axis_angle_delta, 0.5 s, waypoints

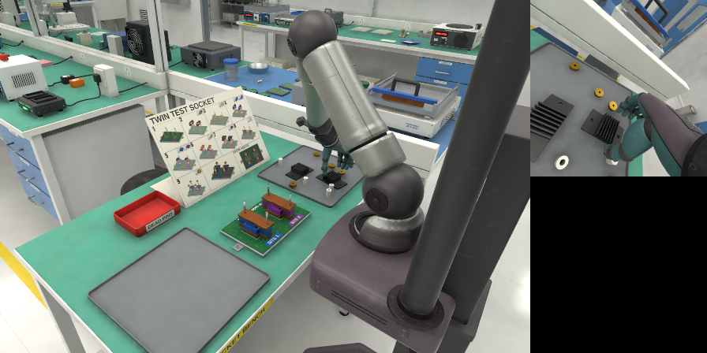R 365 -364 61, -1 0 -100, -19 -98 0, 66, tips 15 7 124, 21 88 126, 4 88 125, -12 88 122, -28 90 109. Base. Camera -96 616 680, 52 -67 -53, -79 -62 1

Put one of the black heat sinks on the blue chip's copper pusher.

position: -0.1 -0.2 -3.6; rotation: -0.55 -0.69 -0.47 0.5; gripper: 6.6; thumb: 0.0 0.0 0.0; index: 0.0 0.0 0.0; middle: 0.0 0.0 0.0; ring: 0.0 0.0 0.0
